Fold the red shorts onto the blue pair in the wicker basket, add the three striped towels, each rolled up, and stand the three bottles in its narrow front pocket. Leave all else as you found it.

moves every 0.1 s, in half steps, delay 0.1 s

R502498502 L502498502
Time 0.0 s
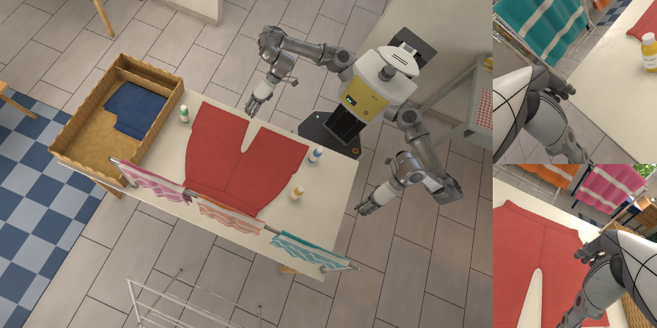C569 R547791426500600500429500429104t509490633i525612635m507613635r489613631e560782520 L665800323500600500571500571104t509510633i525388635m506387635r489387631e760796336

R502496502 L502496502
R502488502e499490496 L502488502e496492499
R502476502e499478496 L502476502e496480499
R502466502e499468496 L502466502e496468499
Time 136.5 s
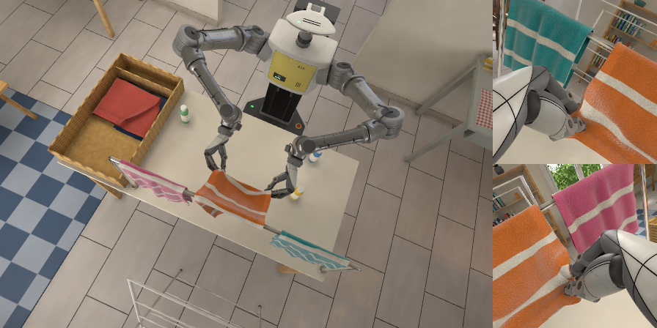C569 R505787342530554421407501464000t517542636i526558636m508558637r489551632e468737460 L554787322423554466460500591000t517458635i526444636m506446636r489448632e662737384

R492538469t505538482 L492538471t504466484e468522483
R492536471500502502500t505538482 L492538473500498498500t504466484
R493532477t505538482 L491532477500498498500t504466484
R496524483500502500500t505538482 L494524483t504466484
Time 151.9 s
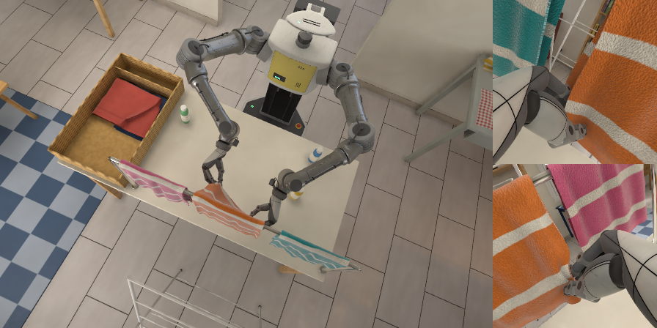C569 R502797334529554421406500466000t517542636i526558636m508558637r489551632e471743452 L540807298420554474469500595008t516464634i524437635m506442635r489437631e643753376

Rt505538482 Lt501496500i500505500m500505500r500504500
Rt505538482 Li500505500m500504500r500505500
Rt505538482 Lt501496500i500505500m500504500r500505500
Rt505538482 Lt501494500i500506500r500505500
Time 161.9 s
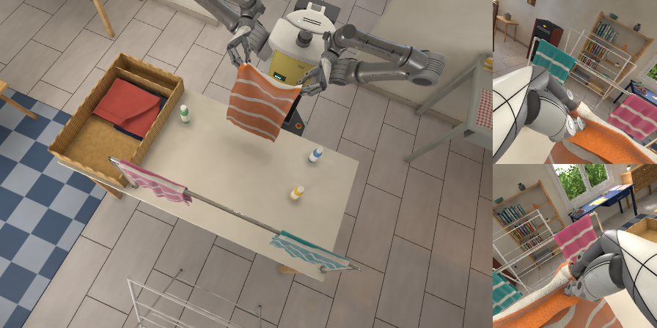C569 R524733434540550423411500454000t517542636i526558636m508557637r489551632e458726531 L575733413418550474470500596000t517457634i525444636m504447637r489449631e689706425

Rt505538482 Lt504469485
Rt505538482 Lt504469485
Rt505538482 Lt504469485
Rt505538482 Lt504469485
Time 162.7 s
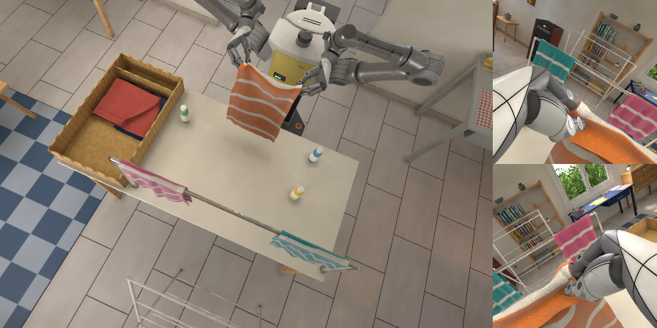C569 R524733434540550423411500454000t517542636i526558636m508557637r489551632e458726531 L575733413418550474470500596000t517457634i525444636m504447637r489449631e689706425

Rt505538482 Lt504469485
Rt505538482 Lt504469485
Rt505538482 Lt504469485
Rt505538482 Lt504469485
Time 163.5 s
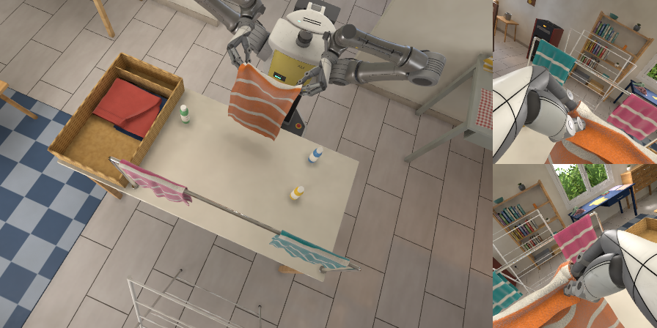C569 R524733434540550423411500454000t517542636i526558636m508557637r489551632e458726531 L575733413418550474470500596000t517457634i525444636m504447637r489449631e689706425

Rt505538482 Lt504469485
Rt505538482 Lt504469485
Rt505538482 Lt504469485
Rt505538482 Lt504469485
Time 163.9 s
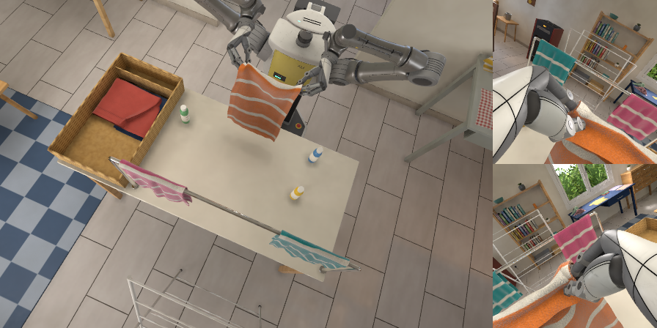C569 R524733434540550423411500454000t517542636i526558636m508557637r489551632e458726531 L575733413418550474470500596000t517457634i525444636m504447637r489449631e689706425

Rt505538482 Lt504469485
Rt505538482 Lt504469485
Rt505538482 Lt504469485
Rt505538482 Lt504469485
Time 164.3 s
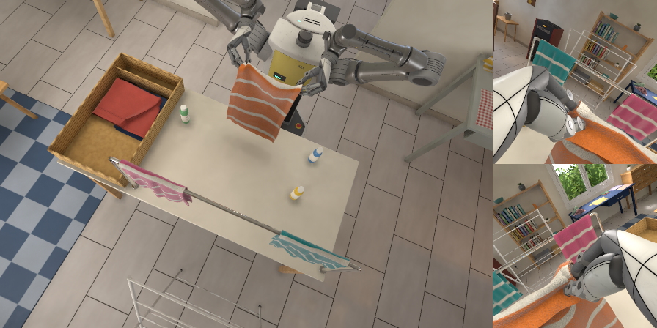C569 R524733434540550423411500454000t517542636i526558636m508557637r489551632e458726531 L575733413418550474470500596000t517457634i525444636m504447637r489449631e689706425

Rt505538482 Lt504469485
Rt505538482 Lt504469485
Rt505538482 Lt504469485
Rt505538482 Lt504469485
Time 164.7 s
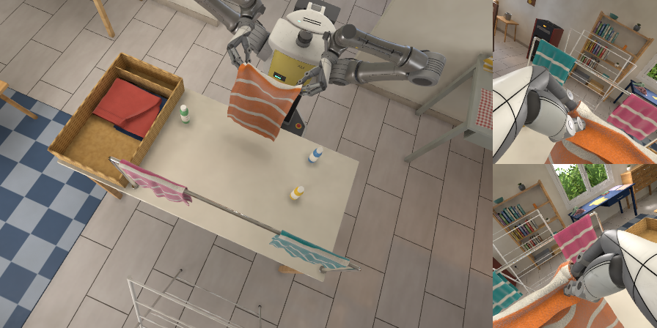C569 R524733434540550423411500454000t517542636i526558636m508557637r489551632e458726531 L575733413418550474470500596000t517457634i525444636m504447637r489449631e689706425

Rt505538482 Lt504469485
Rt505538482 Lt504469485
R500502502t505538482 L504504501t504469485
R500510502t505538482 L504510501t504469485
R498518502t505538482 L502518500t504469485
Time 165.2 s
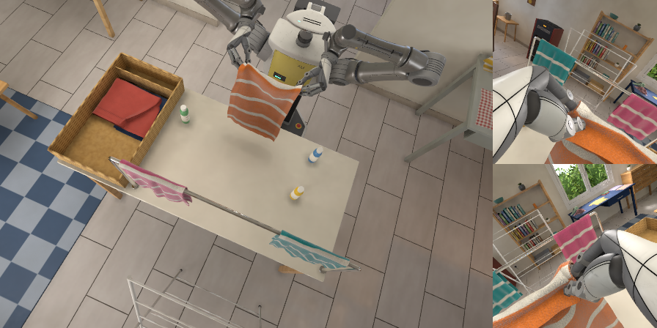C569 R524734434540550423411500454000t517542636i526558636m508557637r489551632e458727531 L575734413418550474470500596000t517457634i525444636m504447637r489449631e689706425

R498524500t505538482 L502526498500498502500t504469485
R496528499t505538482 L501530496t504469485
R496530497t505538482 L501532496t504469485
R497534495502500500500t505538482 L501534494t504469485
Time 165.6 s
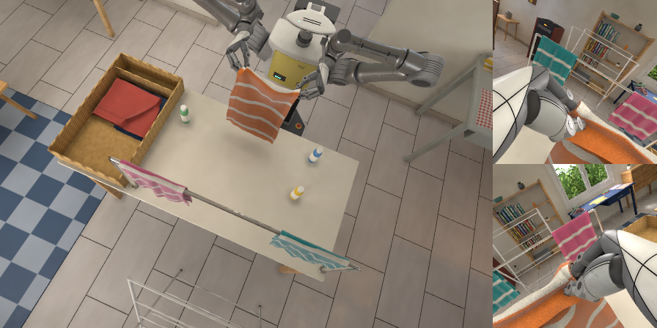C569 R524741433540550423411500454000t517542636i526558636m508557637r489551632e457728531 L575740412417549474470500595000t517457634i525444636m504447637r489449631e688706423

R495534493502498500500t505538482 L499536490t504469485e493500493
R492534489t505538482e495506503 L498536486500500498500t504469485e489502490
R488536484t505538482 L495536481t504469485e486504482
R487538476t505538482 L492540473t504469485e483506477
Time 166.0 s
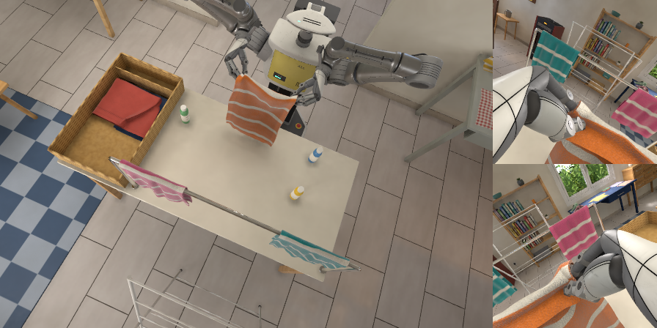C569 R522749430541550424412500453000t517542636i526557636m508557637r489551632e456730531 L573749409417550474470500595000t517457634i525444636m504447637r489449631e685706420

R484540469502500500500t505538482 L489542466502500498500t504469485e482510473
R481540463t505538482 L487540462t504469485e482512469
R479540461t505538482 L486540458500502498500t504469485e480512469
R480540459500500502500t505538482 L484542455t504469485e477514466
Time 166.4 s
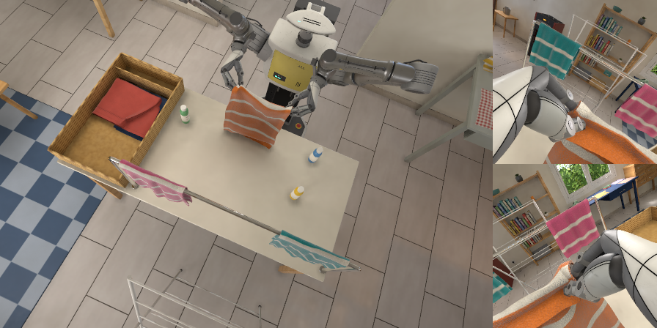C569 R518758422541551425412501452000t517542636i526557636m508557637r489551632e455730526 L570758401418551476471500596000t517457634i525444636m504447637r489449631e681708414

R478542454t505538482 L482542453t504469485e475518464
R477542452502500500500t505538482 L481542449t504469485e475522464
R475542450t505538482 L481542447t504469485e475524464
R475542450500500502500t505538482 L481542447500500500500t504469485e477524462
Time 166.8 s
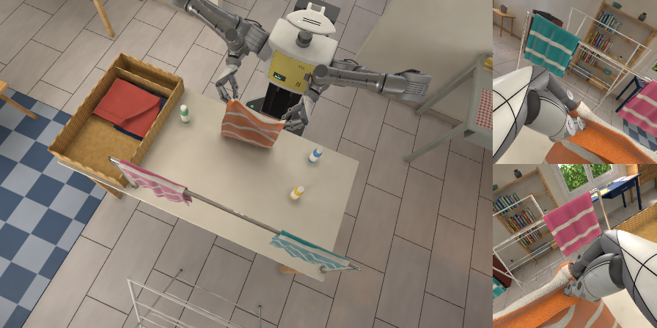C569 R514767411542552426413501451000t517542636i526557636m508557637r489551632e454731519 L565767390418551476472500596000t517457634i525444636m504447637r489449631e675713407

R477542450500500502500t505538482 L481544447500500498500t504469485e475526464
R477542450t505538482 L481544449t504469485e475526464
R475542450t505538482 L483542449t504469485e477528466
R477542452500500502500t505538482 L483540451500500500500t504469485e478528469
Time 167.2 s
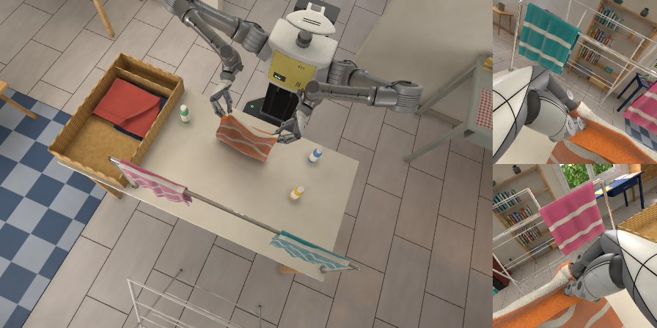C569 R509777400542553426413501451000t517542636i526557636m508557637r489551632e453732510 L560777378418552477472499596000t517457634i525444636m504447637r489449631e670718399

R478542456t505538482 L484542453t504469485e480528469
R480540459502500500500t505538482 L486542456500502498500t504469485
R481538461t505538482 L486538460t504469485
R481538463502500502500t505538482 L487538462498500498500t504469485
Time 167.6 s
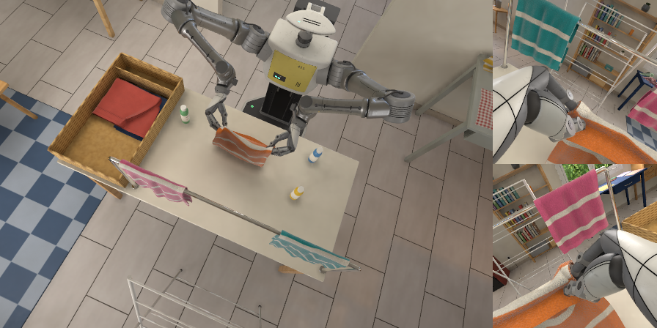C569 R504786390543554427413501450000t517542636i526557636m508557637r489551632e452735501 L555786369418553478474499596000t517457634i525444636m504447637r489449631e665724393

R481540465502498502500t505538482 L487540462501502496500t504469485
R481540465502498502500t505538482 L488540460501502496500t504469485
R481538465502500502500t505538482 L487538462t504469485e477524480
R483538465502500502500t505538482 L487538462501500496500t504469485
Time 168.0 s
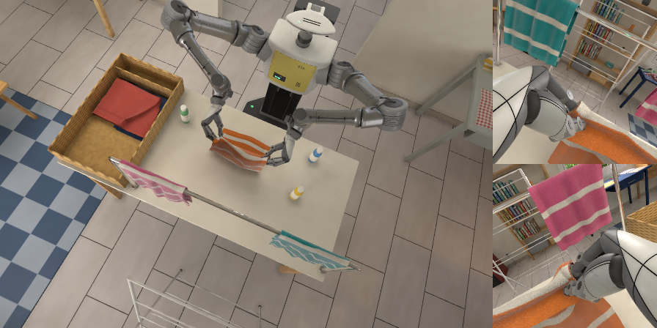C569 R500795381543555429414501449000t517542636i526557636m508557637r489551632e451739494 L551795360419555479475500597000t517457634i525444636m504447637r489449631e661729389

R483538465502498502500t505538482e503512462 L489540462501502496500t504469485
R481538465504498503500t505538482 L489538462501502496500t504469485
R483538465t505538482 L489538462t504469485
R481538465501500504500t505538482 L489538462500502498500t504469485
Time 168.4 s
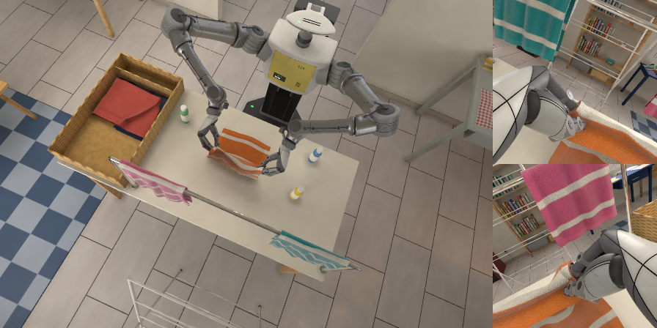C569 R497804373544557431415501447000t517542636i526557636m508557637r489551632e452742487 L548804352420557481476499597000t517457634i525444636m504447637r489449631e657734385

R481538465501498504500t505538482 L489540462501502496500t504469485
R482538467504498503500t505538482 L489538464t504469485
R480538469t505538482 L489538464499502496500t504469485e474524486
R482536467502500502500t505538482 L489538464t504469485
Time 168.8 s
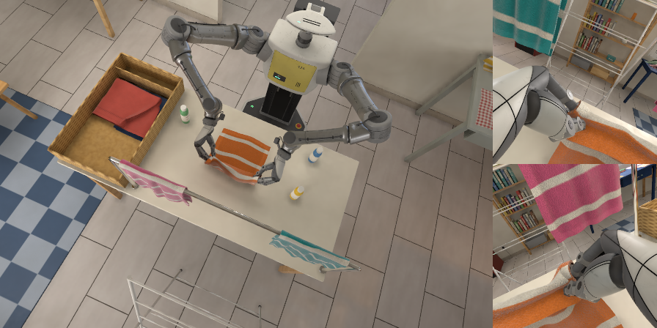C569 R493813366544560433416501446000t517542636i526557636m508557637r489551632e452746480 L544813344421559483478500598000t517457634i525444636m504447637r489449631e652740382

R482536467502500502500t505539482 L489536464501500496500t504469485
R482538467504498503500t505538482 L491538464501500496500t504469485
R482538469t505539482e511516463 L491538464501502496500t504469485
R482536469501500504500t505539482e511518463 L491536464t504469485
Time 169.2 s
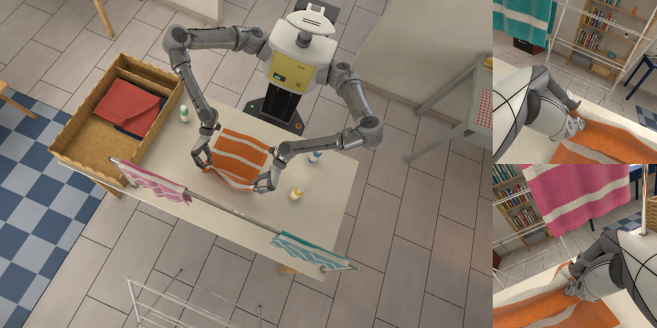C569 R490821358545561435417501444000t517541636i526557636m508557637r489551632e454750473 L541821336423561484480499598000t517457634i525444636m504447637r489449631e647746379

R482536469503500505500t505539482e511522463 L491536464500502498500t504469485
R480536469504498503500t505539482e511524463 L491536464501502496500t504469485
R480536469t505539482e514524462 L491538466t504469485
R485530476502500502500t505539482e513520467 L494530473498500498500t504469485
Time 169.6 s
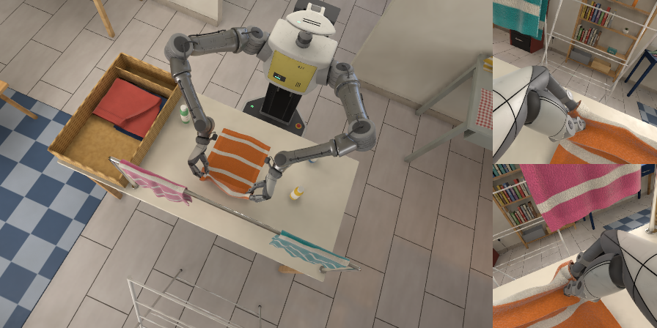C569 R487829350545563437418501443000t517542636i526557636m508557637r489551632e456754466 L537829329424563486481499598000t517457634i525444636m504447637r489449631e642751377

R488522484501500504500t505539482 L499522480499500496500t504469485
R493512493t505539482 L502510488t504469485
Rt505539482 L503502496500500500500t504469485
Rt505539482 Lt504469485
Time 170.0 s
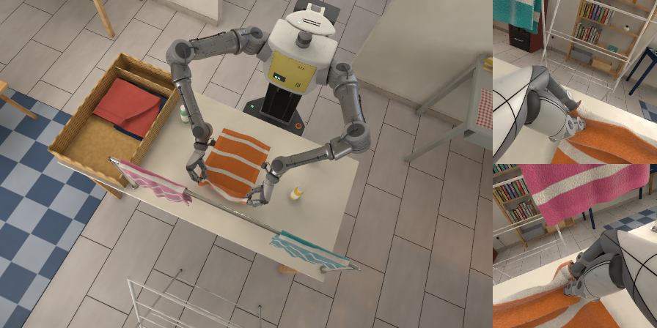C569 R485833348544564437418500443000t517542636i526557636m508557637r489551632e457757463 L536833326424564486482499598000t517457634i525444636m504447637r489449631e640753376

Rt505539482 Lt504469485
Rt505539482 L507500497t504469485
R496500501t505539482 Lt504469485
R493502495502500502500t505539482 L503504492498500498500t504469485
R490508488501498504500t505539482 L500508484499502496500t504469485
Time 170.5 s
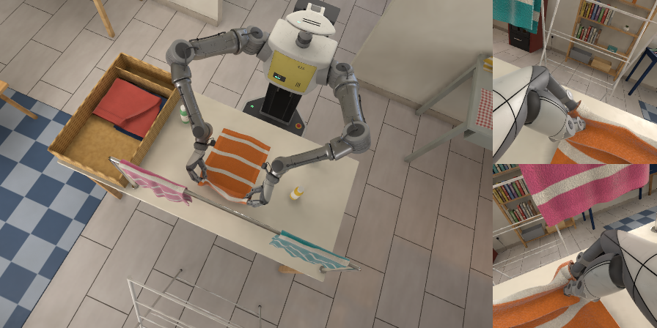C569 R485833347544564437418500443000t517542636i526557636m508557637r489551632e458757462 L536833326424564486482500598000t517457634i525444636m504447637r489449631e639754376

R487512480501496506500t505539482 L497514477497504493500t504469485
R485518478503494507500t505539482 L496518473497506492500t504469485
R485518478505494509500t505539482 L496520473497506492500t504469485
R486516482503494508500t505539482 L499518478497506492500t504469485e469506502
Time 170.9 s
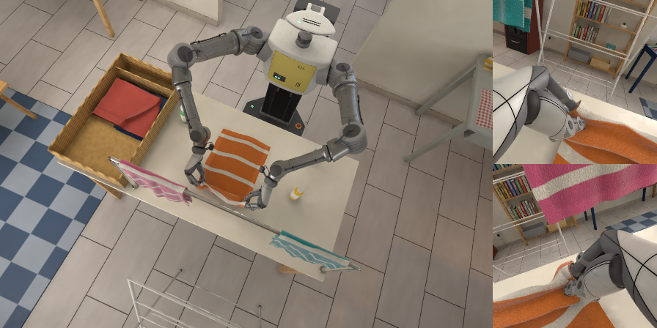C569 R483837343544567440420499440000t517542636i526557636m508557637r489551632e461757457 L534836321427567488486502599000t517457634i525444636m504447637r489449631e634756376

R488516486503496508500t505539482 L503518482497506492500t504469485e467506501
R489518492505496509500t505539482 L502514486495506491500t504469485
R492516497505494511500t505539482 L503516490495508489500t504469485
R494516501503492510500t505539482 L507516495495508489500t504469485
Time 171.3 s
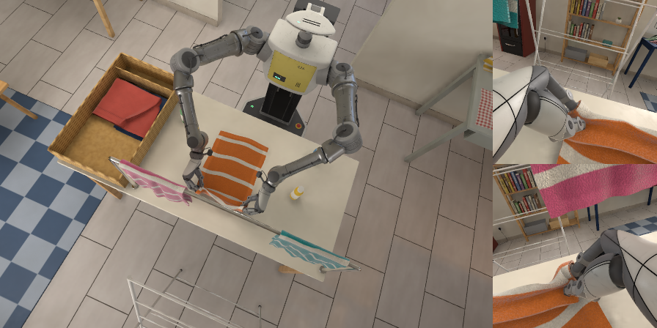C569 R482841339543571444423496436000t517542636i526557636m508557637r489551632e464757453 L533841318430571491491504600000t517457634i525444636m504447636r489449631e629756377

R495516503503490510500t505539482 L506514499493508491500t504469485
R495514505504490513500t505539482 L508514501493510489500t504469485
R497510506502490512500t505539482 L510512503495510489500t504469485
R499508510503492510500t505539482 L510506503495510491500t504469485
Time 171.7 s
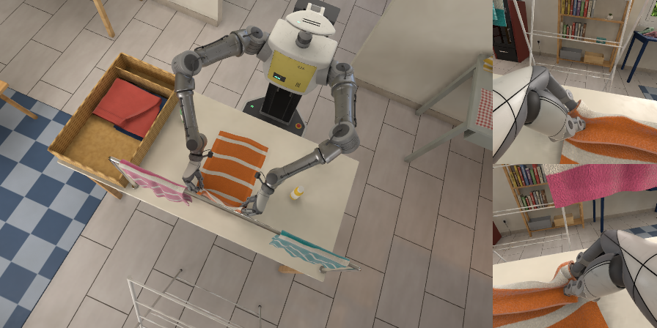C569 R482844339542575449429492430000t517542636i526557636m508557637r489551632e466757451 L533844319435576493499508600000t517457634i525444636m504447636r489449631e627756377

R500506512503492508500t505539482 L511506506495508493500t504469485
R500504514501492508500t505539482 L511504508495508493500t504469485
R499506518501492508500t505539482 L513504510495508493500t504469485
R499504520501494508500t505539482 L514502514495508493500t504469485
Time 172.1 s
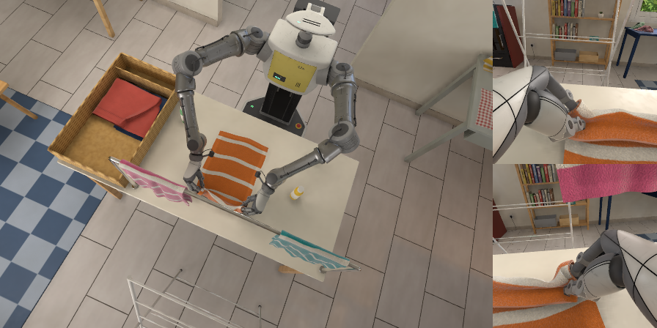C569 R483846341541578453434489425000t517542636i526558636m508557637r489551632e465757452 L533846320438578495506511599000t517456634i525444636m504447636r489449631e628755377

R503502521501494508500t505539481 L516502516497506495500t504469485
R505502521501492508500t505539481m497485492 L516502516497506495500t504469485
R501502520501494506500t505539481 L514502512497506495500t504469485
R498500516501496504500t505539481 L513500510497504495500t504469485
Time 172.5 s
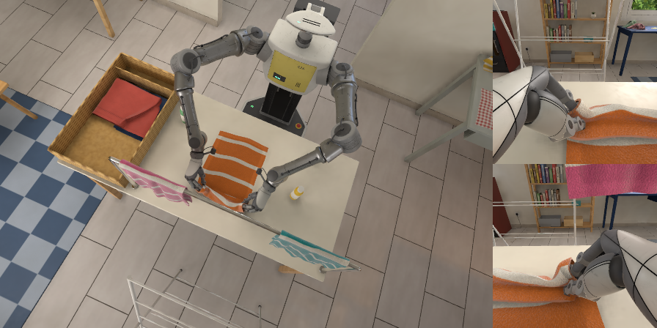C569 R485846345540580455439486422000t517542636i526558636m506558638r489551632e463757454 L535846324440580496511513598000t517456634i525444636m504447636r489449631e630755377

R497500510501498504500t505539481 Lt504469485
Rt505539481 Lt504469485
R495500505t505539481 Lt504469485
Rt505539481 Lt504469485
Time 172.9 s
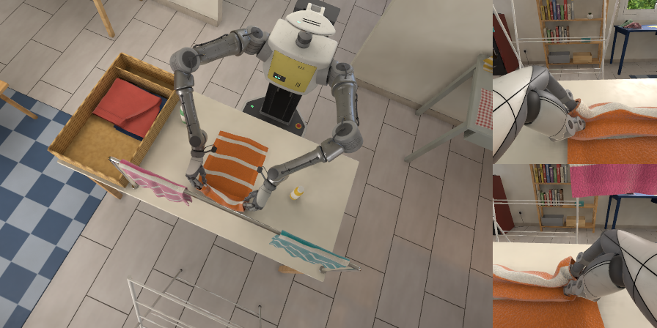C569 R485846346539581456440486421000t517542636i526558636m505557637r489551632e463757455 L535847325441581496513514598000t517456634i525444636m504447636r489449631e630755377

Rt505539481 Lt504469485
R492500501t505539481 L507500495t504469485
R490500497t505539481 L505500491t504469485
R489500490t505539481 L502500484t504469485
R490500486t505539481 L501500480498502498500t504469485
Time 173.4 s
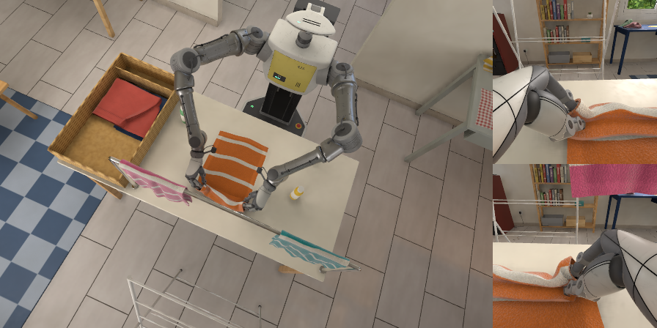C569 R484847344540581456440486421000t517542636i526558636m505557637r489551632e464757453 L534847324441581496513514598000t517456634i525444636m504447636r489449631e629755377

R488500486t505539481e512506484 L499500482t504469485
R488502486t505539481e515508480 L499500482t504469485
R488502486t505539481 L499500482t504469485
R490500486t505539481 L499500482t504469485
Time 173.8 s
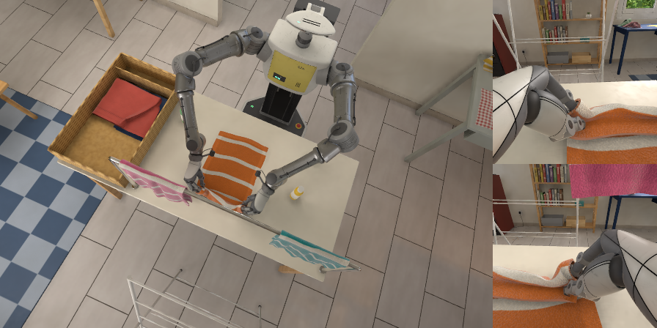C569 R483847341539581456440486421000t517542636i526558636m505557637r489551632e467757450 L533847320442581497514514598000t517456634i525444636m504447636r489449631e625755378

R491500491t505539481 L500498484t504469485
R493500495t505539481 L502498488t504469485
R494498497t505539481 Lt504469485
Rt505539481 Lt504469485
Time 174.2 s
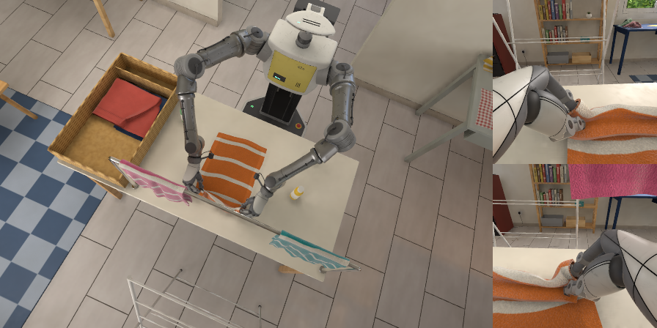C569 R482847338539581456440486421000t517542636i526558636m505557637r489551632e469757448 L531847318442581496514514598000t517456634i525444636m504447636r489449631e623756378

Rt505539481 Lt504469485
Rt505539481 L506498499t504469485
R502498502500500500500t505539481 L502498502500500500500t504469485
Rt505539481 Lt504469485
Rt505539481 Lt504469485
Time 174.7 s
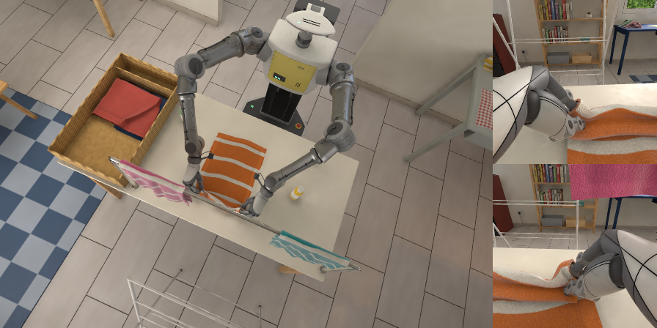C569 R482847338540580456440486421000t517542636i526558636m505557637r489551632e469757448 L531847318442581496514514598000t517456634i525444636m504447636r489449631e623756378

Rt505539481 Lt504469485
R502498502500500500500t505539481 L502498502t504469485
Rt505539481 Lt504469485
Rt505539481 Lt504469485
Rt505539481 Lt504469485
Rt505539481 Lt504469485
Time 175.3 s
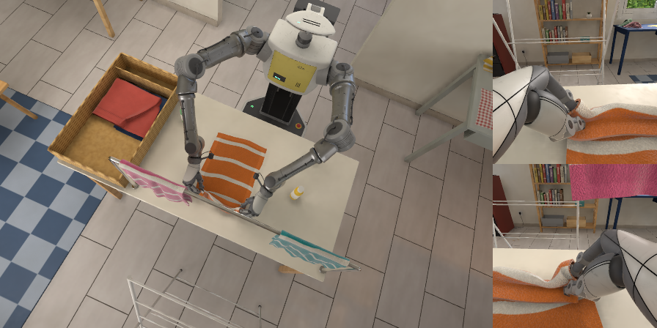C569 R482847338540580456440486421000t517542636i526558636m505557637r489551632e469757448 L531847318442581496514514598000t517456634i525444636m504447636r489449631e622755378

Rt504534484i495482492m501488493r500502500 Lt503474488i496517492m502509494r500498500
Rt502516493i497494497m502498496r500508500 Lt501489495i499505497m502499497r500489502
Rt499497498i499507499m502508498r500513501 Lt499506500i503491500m502485501r500487500
Rt499491498i500511499m501510498r500517501 Lt498511501i504492499m500487500r500483501
Rt498489499m500509499r500511500 Lt498514501i502490499m501487499r500492499
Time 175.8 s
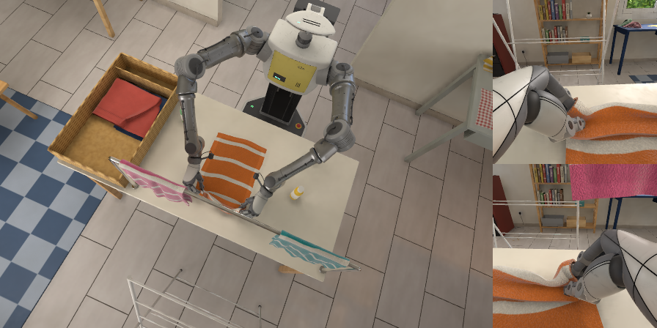C569 R482847338540580456440486421006t517541634i525562636m507563636r489561632e469757448 L531847318442581496514514598003t517458633i524438636m506439636r489438632e622755378

Ri500506500 Lt498509501m500495499r500495500
Rt500497500i500501500m500501500r500501499 Lt500503500i501497500
Rt500501500i500499500 Lt500499500i500501500m500501500
Rt500502500m499500500r500499500
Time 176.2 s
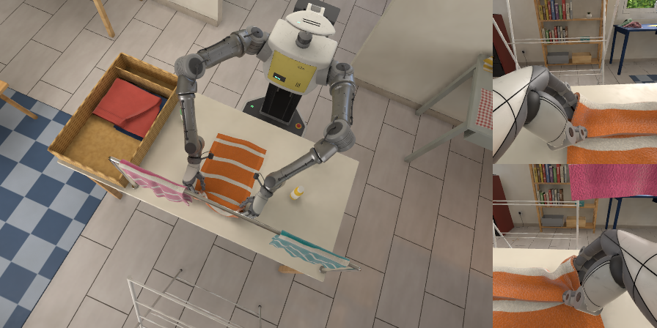C569 R482847338540581456440486421021t516532634i525569635m507569635r489569631e469757448 L531847318442581496514514598020t516468634i525431635m506431635r489431632e623755378

Rt500506499i500497499m500499500r500496500
Rt501510498i500495499m500498500
Rt501509498i500495499m500498499r500497500
Rt500505499m500498499r500498500
Rt499501500i500499500m500499500r500498500
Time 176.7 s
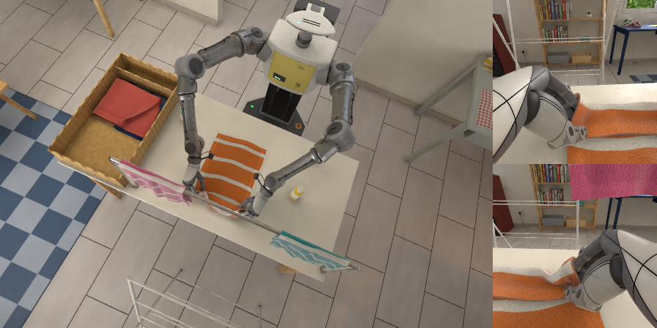C569 R482847338540581456440486421009t517541632i525565635m506567634r489565631e469757448 L531847318442581496514514598019t516467634i525432635m507432635r489431632e622755378

Rt499497501i500501500r500498500
R497500506500500502500 L508498499
R487500508501502504500t499497501r500499500 L517498494
R480500511r500499500 L523498493500500498500
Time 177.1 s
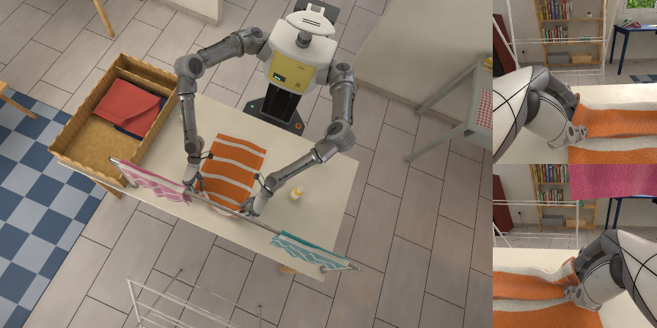C569 R480847339538581456440486421011t517538633i525566635m506566635r489563631e469756448 L533847317442581496514514598019t516467634i525432635m507432635r489431632e624755378

R482496512504500503500t499498500 L527496494
R482496514 L525494495502500498500
R484492512504500501500t500499500i500501500m500501500 L523494495
R488494510 L516494498500500498500e500496502
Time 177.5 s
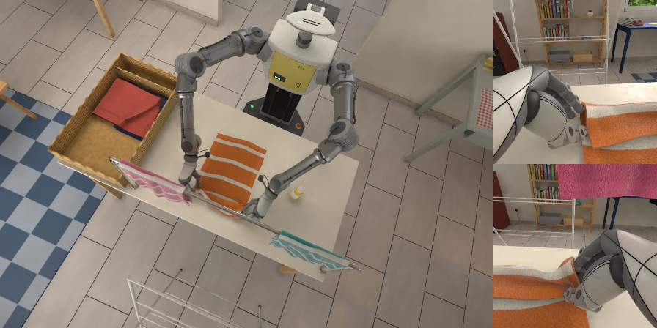C569 R476846341538583458440487421014t516536633i525566635m506566635r489562631e470753448 L538846315443582497514513598019t516467634i525432635m507432635r489431632e626753378

R497496506t500499501i500501501 Le509512495
Rt499497501i500502501m500501501r500507500 Le522530487
Le528536486
Rm500501500 Le515524492
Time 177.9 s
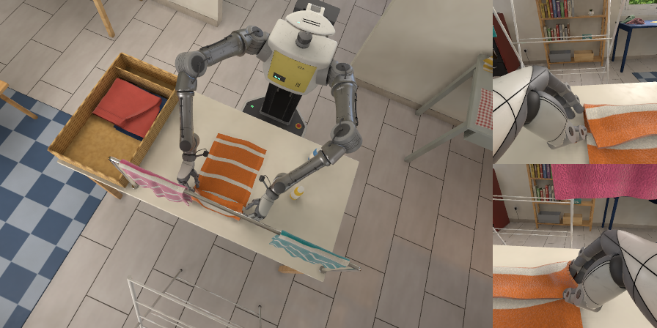C569 R475846341538583459440488421018t516534634i525568636m506568636r489567631e471752448 L538846315444583497514513598019t516467634i525432635m507432635r489431632e632757376

hold
hold
L501498504
R502498502 L502498502
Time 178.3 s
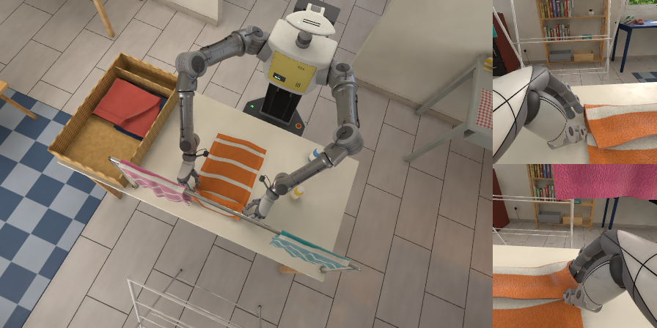C569 R475846341538583459440488421019t516533634i525568636m506568635r489569631e471752448 L538846315443582497514513598019t516467634i525432635m507432635r489431632e633758376

R502498502t500499500i500501500m500501500r500501500 Lt500502500i500498500m500498500r500498500
R497498506498504500500t499495500i500504500m500504500r500504500 L504498503500498500500t499505500i500494500m500494500r500495500
R488498510496508497500t499492500i500508500m500508500r500508500 L506498503502494500500t499509500i500491500m500491500r500492500
R480498513494514497500t498490500i500510500m500510501r500510500 L508496503502492500500t498510500i500490500m500490500r500490500
R477498517492516497500t499492500i500508500r500508500 L510494501502490500500t499507500
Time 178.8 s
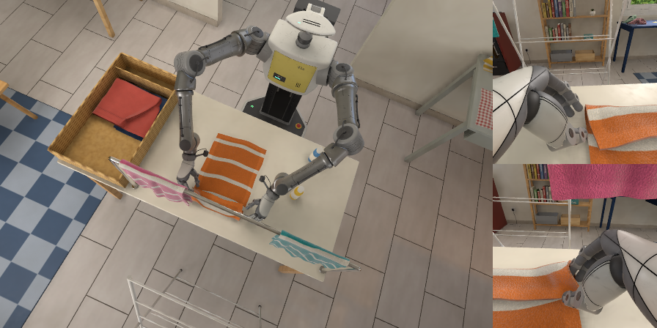C569 R473846342537582455437487424031t515527635i525574636m507574635r489575631e466755452 L539846315443582496511512599033t515474634i525425635m507424635r489424632e633757376

R479496517491518495500m500504500 L510494501504490501500m500497500
R482494514491518495500 L508490503504490503500
R486492510491518495500 L507488505504490503500
R495490509493518495500 L507488505504490501500t500501500i500499500m500499500
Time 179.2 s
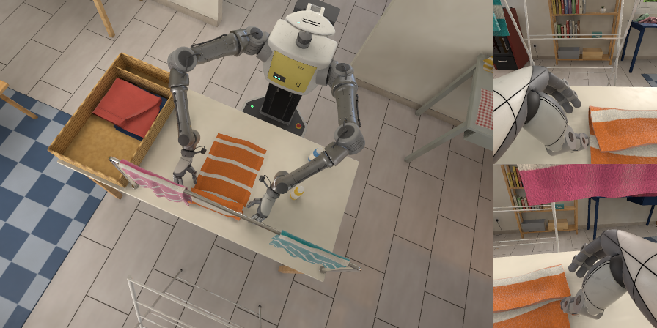C569 R468845345533577446426485434042t514521634i525580636m507580635r489581631e457762460 L540844315443582494504510599043t514479634i525420635m507420635r489419632e634756376

R501486510499520496500t500497500i500503500m500503500r500503500 L503484507505486497500t499504500i500496500m500495500r500496500
R507482511507520497500t499494500i500507500m500507500r500507500 L501480510507482493500t499508500i500492500m500492500r500492500
R512474514514520498500t499491500i500510500m500510500r500510500 L500470514510480489500t498510500i500490500m500490500r500490500
R520466519520520499500t498489500i500511500m500511500r500511500 L497462518510478485500t498511500i500489500m500490500r500489500
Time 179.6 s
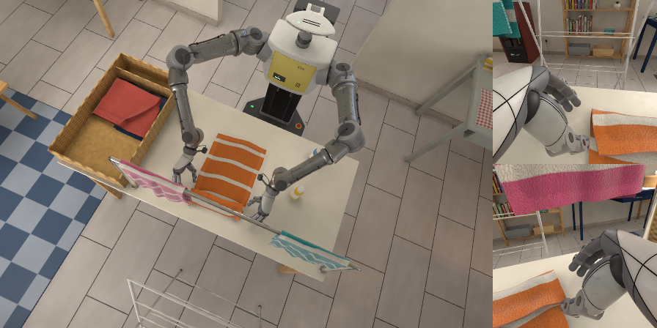C569 R468842347526577442417488446051t513517635i525585636m507585635r489586631e458759461 L541841316447584491492505600054t513484634i525414635m507413635r489413632e631751378

R527460526523520497500t498489500i500511500m500511500r500511500 L496456526512478484500t498511500i500489500m500489500r500489500
R532458529523520497500t498490499i500509500m500510500r500509500 L496454528512478484500t499508499i500492500m500492500
R533460527523520497500m500506500 L496458528512478486500
R531464525525518497500 L498464526512480486500t500502500
